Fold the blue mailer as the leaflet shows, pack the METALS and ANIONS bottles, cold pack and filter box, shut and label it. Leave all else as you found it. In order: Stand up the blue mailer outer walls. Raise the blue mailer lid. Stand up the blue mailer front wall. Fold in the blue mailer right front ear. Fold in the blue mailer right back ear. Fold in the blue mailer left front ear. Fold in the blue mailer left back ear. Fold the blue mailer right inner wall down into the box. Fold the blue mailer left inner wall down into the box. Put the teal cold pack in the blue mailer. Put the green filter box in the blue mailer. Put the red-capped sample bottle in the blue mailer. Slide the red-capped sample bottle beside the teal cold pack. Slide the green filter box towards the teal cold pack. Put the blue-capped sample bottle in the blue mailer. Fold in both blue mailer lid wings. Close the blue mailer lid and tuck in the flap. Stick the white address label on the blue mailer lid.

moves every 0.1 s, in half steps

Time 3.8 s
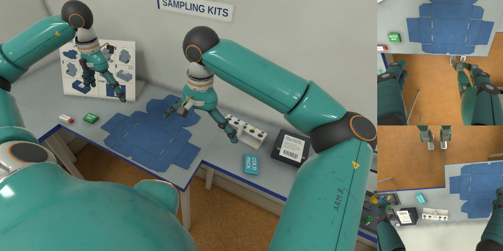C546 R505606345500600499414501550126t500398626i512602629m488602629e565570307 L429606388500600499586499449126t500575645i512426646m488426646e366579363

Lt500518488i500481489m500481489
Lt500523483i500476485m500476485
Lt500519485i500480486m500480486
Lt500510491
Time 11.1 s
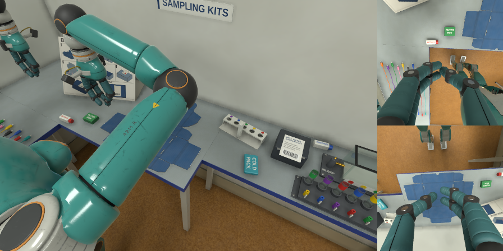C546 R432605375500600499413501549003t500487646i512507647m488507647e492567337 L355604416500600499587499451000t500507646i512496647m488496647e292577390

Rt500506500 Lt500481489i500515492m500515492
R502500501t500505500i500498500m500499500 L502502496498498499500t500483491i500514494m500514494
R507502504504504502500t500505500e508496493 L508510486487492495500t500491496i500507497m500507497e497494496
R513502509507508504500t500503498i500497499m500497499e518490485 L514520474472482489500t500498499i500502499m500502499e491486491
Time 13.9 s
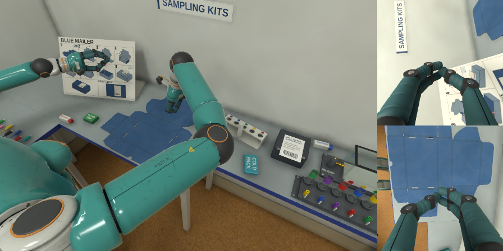C546 R483641403479596518548494588000t500494645i512503646m488503646e512593320 L408616457581521555480598493000t500505645i512497646m488497646e296614388

R537548500489532519500e504522493 L497594535433456527500
R536544497490530522500 L496600520427460529500
R533538493494526524500 L499598502424466527500
R530532491497520526500 L506590485421474523500
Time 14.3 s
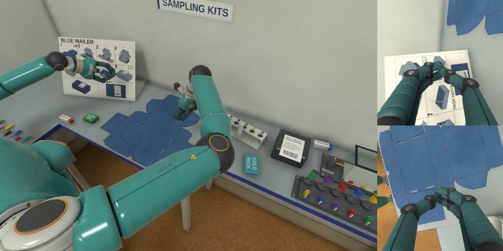C546 R489650402469594517565508576000t500494645i512503646m488503646e513599318 L407636462558560554472578443000t500505645i512497646m488497646e310617396

R529522489502514526500 L516576467418482517500
R527516485507510524500 L528560454416488508500
R526506482512506525500 L544540444416494495500
R527502480514504524500 L554528438419498485500
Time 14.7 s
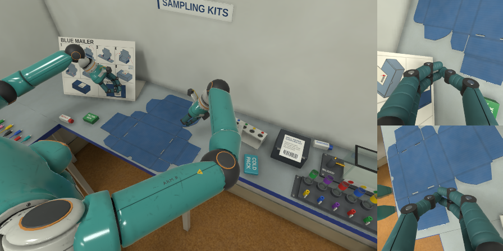C546 R496654399451584524569520569000t500494645i512503646m488503646e516605311 L412652451548588506476519405000t500505645i512497646m488497646e327617402

R527508483514504519500 L554522443426502480500
R521524486513502514500 L547530453442502482500
R514552492509500509500 L530554471464500487500
R505572496504500505500 L511574488485500494500
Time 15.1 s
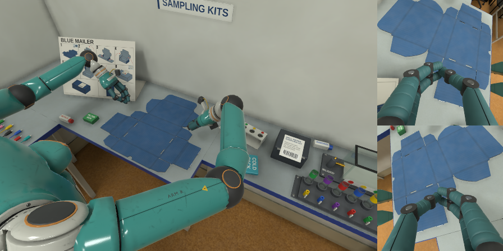C546 R500658397443576532568522570000t500494645i512503646m488503646e518612305 L422657440557576470475481405000t500505645i512497646m488497646e340623401

R498564499 L502566496
R499544502 L500544500
R500522500 L499522502
hold
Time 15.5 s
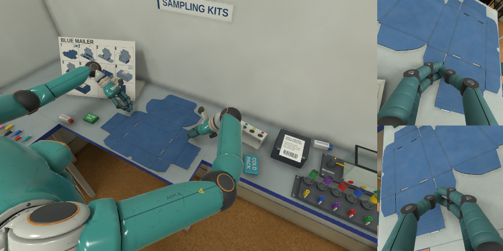C546 R500670396442574533568522570000t500494645i512503646m488503646e515617306 L423670440559574467475478406000t500505645i512497646m488497646e343627400

hold
hold
R500508500 L497508501
R500516500 L496514500
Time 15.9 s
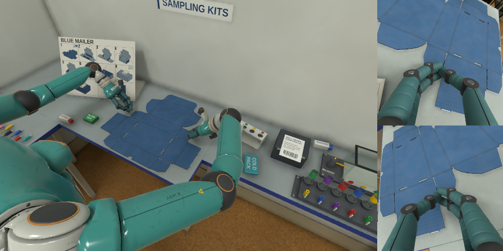C546 R500672396442575533568522570000t500494645i512503646m488503646e515617306 L423671440559574468475479406000t500505645i512497646m488497646e343627399

R499524502 L496520500
R497524501 L497522501
R496524500 L499522497
R492518498 L502516492
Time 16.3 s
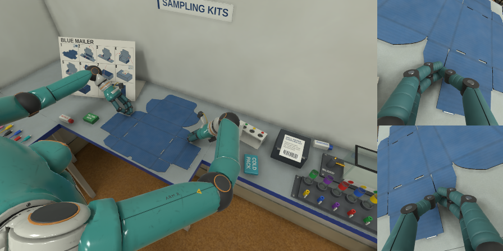C546 R499676397442574533568522570000t500494645i512503646m488502646e513620306 L422675440559574468475479405000t500505645i512497646m488498645e343628399

R488510493e506500489 L504512484m500501500
R484508487498500499500 L505512473
R487508474 L504510463
R492508461 L503510456500502500500
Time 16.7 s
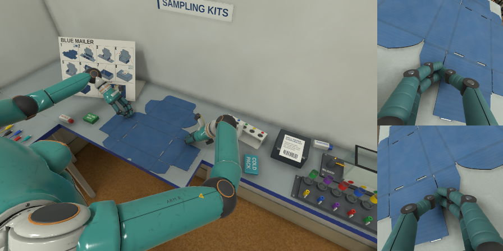C546 R497676394442575533568521570000t500494645i512503646m488502645e515620303 L423675435559574468475479405000t500505645i512497646m488498645e340631397

R496508452 L502510451
R497508451 L503510449t500498499i500503500m500501501
R499508461 L502510458
R499508472 L503510470
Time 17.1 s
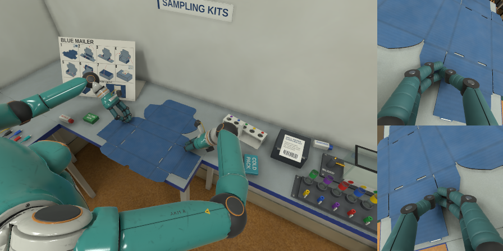C546 R497677385443575533568521570000t500494645i512503646m488501645e519620293 L423675426559574468474480405000t500506645i512498647m488499645e334635394

L502510483t500498499i500502499m500500501
R499508493
L502510492t500498499
hold
Rm500501501
R499504497 L501506494t500500499i500499500m500497502
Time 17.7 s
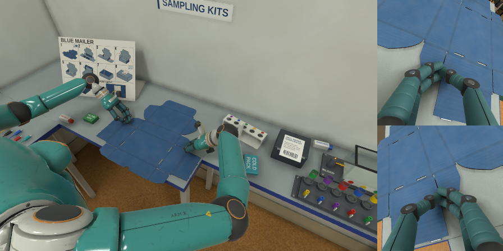C546 R497677383442575533568521570000t500494645i512503646m488501645e520620291 L423675425559574468474480406000t500506645i512498646m488499645e333635393

R499500497 L499498497t500513502i500486502m500483504
R502490501500500500500 L497488496500500500500t500530502i500470502m500467503
R507476504 L495474493503498499500t500534501i500466501m500463502
R513466509506502501500 L496470477507498495500t500526499i500476499m500470500
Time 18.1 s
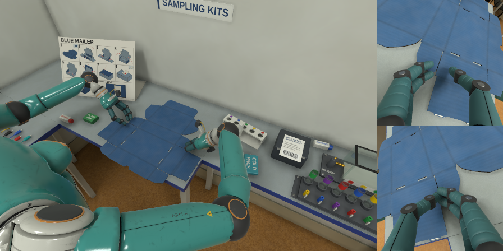C546 R497674383442575533568522570000t500494645i512503646m488503646e521619291 L423672424559575469475480405041t500532647i512474649m488473648e331635394

R519468515513506501500 L502478446514498487500i500483498m500482498
R525472521520510502500 L508488418520498484500m500491499
R531474526526512503500 L513492402524500481500m500497499
R537478529529514502500 L516496397524500481500
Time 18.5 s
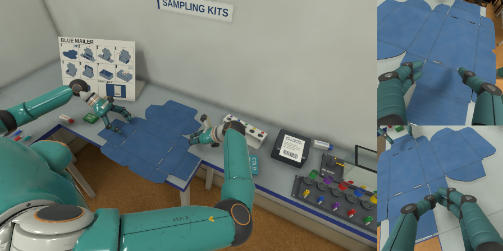C546 R502668388444570544571514569000t500494645i512503646m488503646e521619288 L424669410566572478475494403070t500545646i512458647m488456647e320641385

R536480531529516502500 L520500397521500482500
R529482525524514502500 L525504400515500485500
R523488517518510501500m500499500 L530512403507500488500
R514492512512506500500e499502493 L532518413502502492500
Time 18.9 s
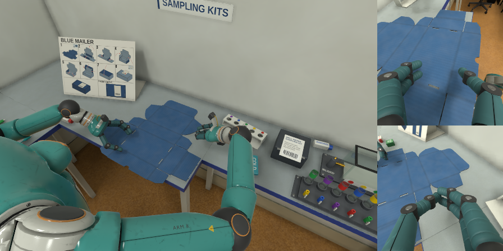C546 R510662394449558564579501562000t500494645i512503646m488503646e520622285 L430670385575565488475511404071t500545646i512457647m488457646e315650374

R506500506504504500500 L526518437
L517512461498500499500
L507506483498500499500
hold
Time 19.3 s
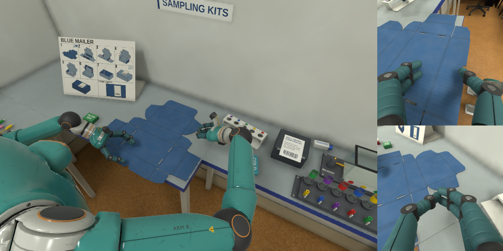C546 R510662395450556566580500560000t500494645i512503646m488503646e521622285 L434672376576563488475512404071t500545646i512457647m488457646e318654369

hold
L500502500
hold
R498502499
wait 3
L501506503500502500500
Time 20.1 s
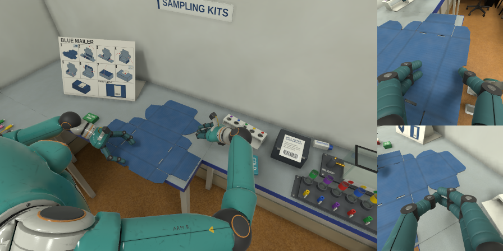C546 R510662395450556566580500560000t500494645i512503646m488503646e521622285 L433672376576563488475511404071t500545646i512457647m488457646e318654369

L500514504
L499520506501502498500
L498522504504502497500
L498514499516502491500
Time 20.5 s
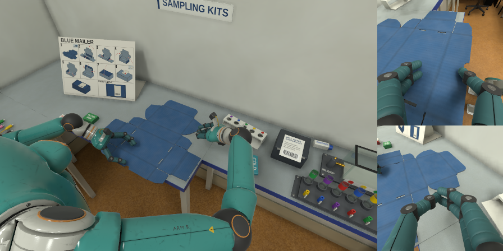C546 R510662395450556566580500560000t500494645i512503646m488503646e521622285 L434675377577562487474513404071t500545646i512457647m488457646e317654368

L496508495531500485500t500499500
L494508494536500483500
R501502503 L496508495536500483500
R498506508502500501500 L496508498525500488500
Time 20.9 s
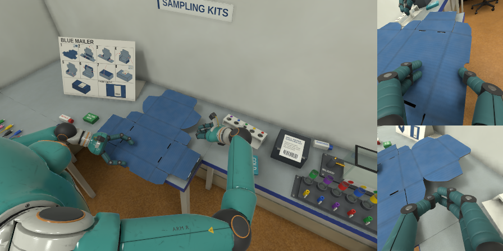C546 R510663395450556566580500560000t500494645i512503646m488503646e520622285 L433675375585553500477537410071t500545645i512457647m488456646e311656360

R493512517504500502500 L499510502515498494500m500501501
R489524528504502505500 L500510504t500499500
R483530539504502505500
R479534546505502503500 L502510505504500502500
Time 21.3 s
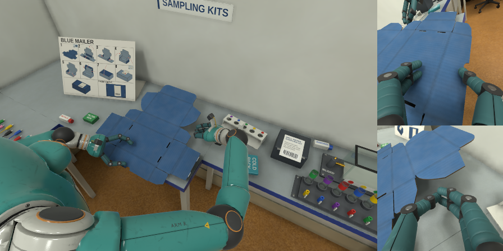C546 R508667401449553568580500560000t500494645i512503646m488503646e517626290 L433674375587550503478543412071t500545645i512457647m488456647e310657358

R477532547505502503500
R471524545505502503500 Lm500502500
R464518544505502503500
R463518543
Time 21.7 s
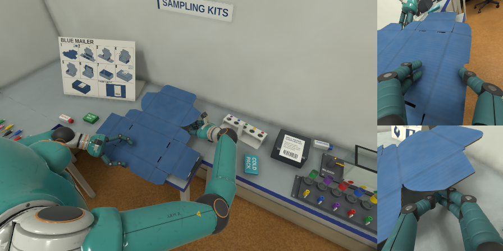C546 R501672411449549571581500559000t500494645i512503646m488503646e511631299 L433674375587550503478543412071t500545645i512457647m488456647e310657358

R464516542502500501500
R468512537502500501500 Lt500498501
R477510529
R489504517502500501500 L502510505501498503500
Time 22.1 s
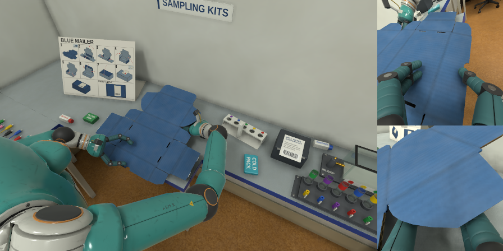C546 R494675418448548571581500559000t500494645i512503646m488503646e505633306 L433674375587550502478543412071t500545646i512457647m488456647e310657358

R495500504503498499500 L501512507497498505500
R501496494505490491500 L504514509485500510500m500502499
R501488489510478482500 L505516512474500518500
R500484488517470477500t500508496i500494497m500494497 L505518512465498522500
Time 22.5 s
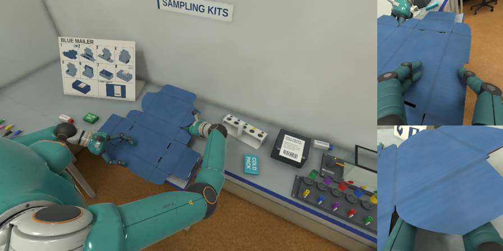C546 R493674417445548569575492566000t500494645i512503646m488503646e505632307 L433675375583556496475531408071t500544646i512457647m488456646e313656363

R499480486521464475500t500513493i500490495m500490495 L505522512462498523500m500503500
R496478482521462475500t500514492i500488494m500488494 L502524508470500518500
R494474481522460476500t500515491i500487493m500487493e509478509 L500524504477500513500m500503501
R495472484524460477500t500517490i500486492m500486492e508476514 L499522502485498510500t500500499m500502502
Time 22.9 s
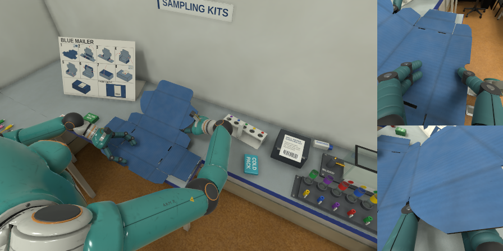C546 R492670413436548560550467580000t500497643i512501645m488501645e506629308 L434675377577562484472509404069t500543646i512457647m488457645e318654370

R496470486524460477500t500518489i500485492m500485492 L497522501
R493474485524460477500m500485492 Lt500501500
R491478484524462477500 Lt500501500m500501502
R489488478525462479500 Lm500501502
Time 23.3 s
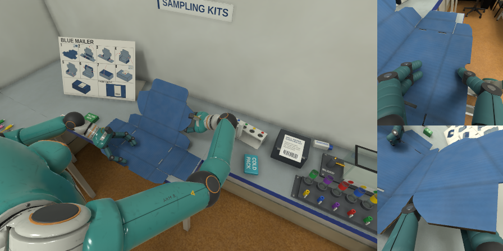C546 R491664409428549549518445581000t500498643i512500645m488500645e507625311 L434676377576563484473508404069t500544645i512457647m488458646e318654370

R487494474528460481500
R485500473530460482500 Lm500500502
R483502473530462482500 Lm500500502
R480508473532464483500
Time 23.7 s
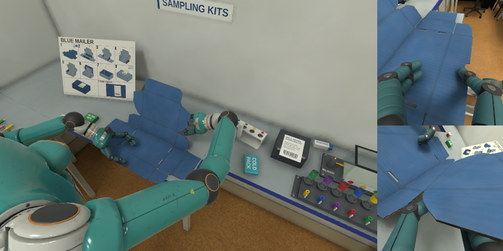C546 R488663404422549539490429570000t500498643i512500645m488500645e507625312 L434675377576563484473508404070t500544645i512457647m488458646e318654370

R481512472532466483500
R480518471532468483500 Lm500499502
R481524469530472482500
R480524471525480484500
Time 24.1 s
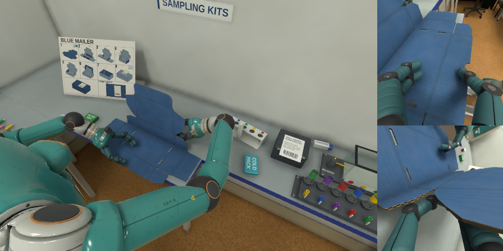C546 R483666397420551531463417542000t500498643i512501645m488500645e507629308 L434675377576563484473508404070t500544645i512457647m488458647e318654370

R479520475519488483500e515516460
R478516477511494483500t500512493i500490495m500490495e517510457 Lm500498501
R478514479507500483500t500506496i500495497m500495497
R478514481504506484500t500499500i500501500m500501500
